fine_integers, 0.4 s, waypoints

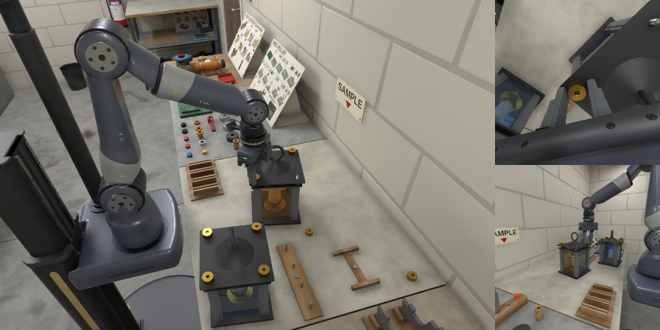R 418 -13 1050, 0 0 -100, 66 75 0, 31. Base. Camera 257 -685 1652, 16 76 -63, 97 -24 -5
41801,-1275,105034,11001,29411,46,3095,0,0,0

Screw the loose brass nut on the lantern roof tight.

41844,-1234,105002,11002,29413,38,0,10,-2,1
